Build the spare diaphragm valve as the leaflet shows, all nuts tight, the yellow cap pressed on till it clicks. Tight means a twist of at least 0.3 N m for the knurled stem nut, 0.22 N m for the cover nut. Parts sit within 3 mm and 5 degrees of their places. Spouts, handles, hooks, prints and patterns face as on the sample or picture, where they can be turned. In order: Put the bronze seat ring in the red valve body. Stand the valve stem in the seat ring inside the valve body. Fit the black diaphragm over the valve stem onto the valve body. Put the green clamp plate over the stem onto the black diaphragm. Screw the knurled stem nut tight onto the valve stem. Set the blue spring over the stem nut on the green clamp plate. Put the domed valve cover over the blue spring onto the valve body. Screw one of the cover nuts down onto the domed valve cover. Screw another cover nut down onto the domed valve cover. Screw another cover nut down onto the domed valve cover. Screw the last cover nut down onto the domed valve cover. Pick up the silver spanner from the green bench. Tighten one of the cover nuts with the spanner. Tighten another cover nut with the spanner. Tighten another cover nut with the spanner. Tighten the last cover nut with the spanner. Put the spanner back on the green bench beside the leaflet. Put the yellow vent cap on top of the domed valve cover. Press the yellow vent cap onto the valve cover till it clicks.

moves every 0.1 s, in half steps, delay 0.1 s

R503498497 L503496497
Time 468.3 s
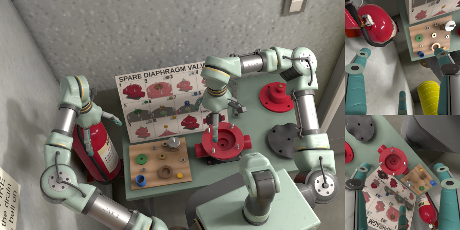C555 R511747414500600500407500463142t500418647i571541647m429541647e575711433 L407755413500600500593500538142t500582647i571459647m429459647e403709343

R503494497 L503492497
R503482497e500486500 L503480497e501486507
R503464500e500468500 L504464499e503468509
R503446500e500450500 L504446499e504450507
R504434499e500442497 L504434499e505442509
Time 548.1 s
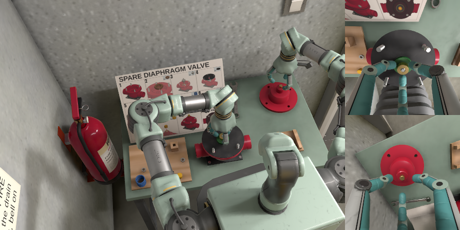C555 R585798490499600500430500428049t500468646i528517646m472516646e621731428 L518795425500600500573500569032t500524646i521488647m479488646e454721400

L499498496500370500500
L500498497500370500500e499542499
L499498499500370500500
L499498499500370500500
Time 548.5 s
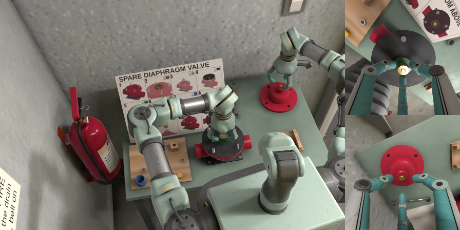C555 R585798490499600500430500428049t500468646i528517646m472516646e621731428 L518795425500600500503500600032t500524646i521488647m479488646e453727399

L497500497500370500500
L499498496500370500500
L500496497500370500500
L500498497500372500500
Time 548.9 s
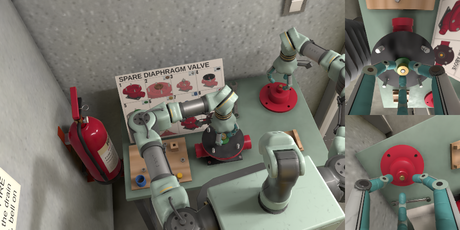C555 R585798490499600500430500428049t500468646i528517646m472516646e621731428 L518796425500600500439500579032t500524646i521488647m479488646e452733399

L499498499500372500500
L497498497500370500500
L497498497500370500500
L499498496500378500500
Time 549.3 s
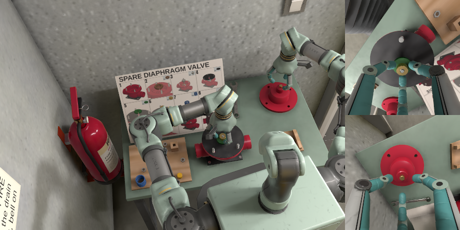C555 R585798490499600500430500428049t500468646i528517646m472516646e621731428 L517796425500600500400500504032t500524646i521488647m479488646e453740398

L500498497500414500500
hold
L499496499500488500500
hold
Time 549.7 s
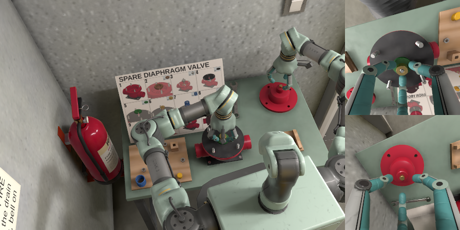C555 R585798490499600500430500428049t500468646i528517646m472516646e621731428 L518796425500600500409500458032t500524646i521488647m479488646e454745397

L499498496500500500500
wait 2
L499498499500544500500t500496500i496502500m504502500
L499496499500588500500t500495500i496503500
L499496499500622500500t500495500i496503500m504502500
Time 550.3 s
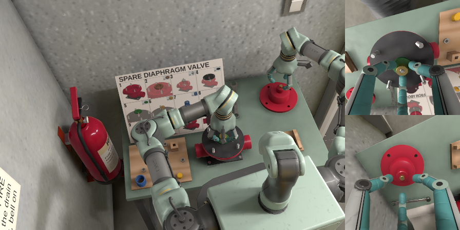C555 R585798490499600500430500428049t500468646i528517646m472516646e621731428 L518796425500600500408500461031t500523646i521488647m480489647e454744397

L499496496500628500500t500495500i495503500m500499500
L499498496501628499500t500495500i500500499
L500498497501630499500t500498499i497502498m505502498
L500498497500630500500t500495497i493504496m511506495
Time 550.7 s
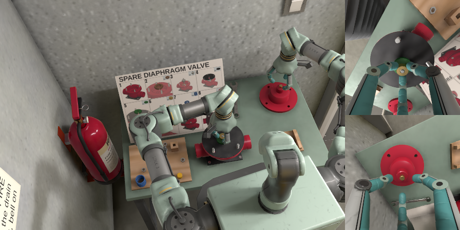C555 R585798490499600500430500428049t500468646i528517646m472516646e621731428 L517796425500600500406500534023t500518647i516490647m480489647e453737398

L500498497500630500500t500491495i488507494m515508493
L500496497500630500500t500490495
L500496497500630500500t500490495m514507493
L502496496500630500500i488505494m514508493
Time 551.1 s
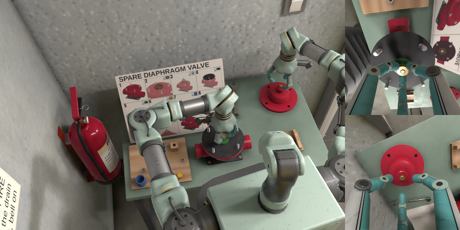C555 R585798490499600500430500428049t500468646i528517646m472516646e621731428 L517796426500600500457500590020t500518646i515493645m483490646e453730399

L499496496500630500500t500490495e506472503
L499496496500630500500
L499496496500630500500
L499496496500630500500
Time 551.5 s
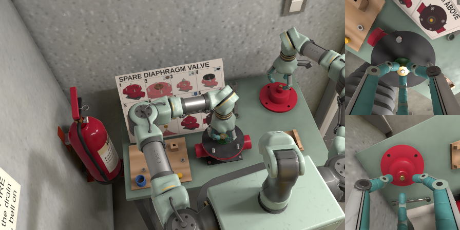C555 R585798490499600500430500428049t500468646i528517646m472516646e621731428 L518796426500600500533500594020t500518646i515493645m482491646e453724400

L497496494500630500500
L497496494500630500500
L497496494500630500500i488504495
L497498494500630500500
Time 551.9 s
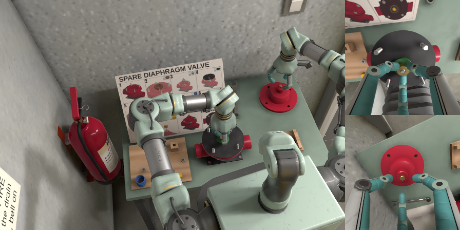C555 R585798490499600500430500428049t500468646i528517646m472516646e621731428 L518796426500600500590500543020t500518646i515493645m483491646e455719400

L496498496500630500500
L496498496500630500500
L496498496500630500500
L496498496500630500500
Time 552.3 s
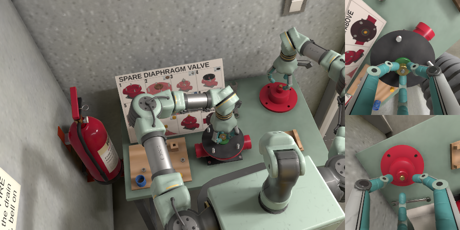C555 R585798490499600500430500428049t500468646i528517646m472516646e621731428 L518796426500600500595500467020t500518646i515492646m483491646e456714400

L496498496500630500500
L496498496500630500500
L496498496500630500500
L494498497500630500500i487503494m513509493
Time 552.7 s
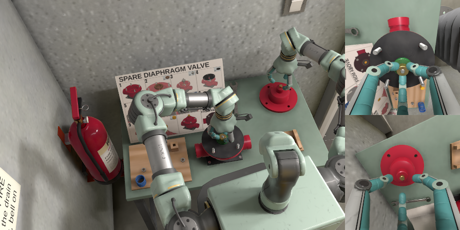C555 R585798490499600500430500428049t500468646i528517646m472516646e621731428 L518796425500600500544500410020t500518646i515492646m483491646e457710400

L496498498500624500500
L496498498501588501500
hold
hold
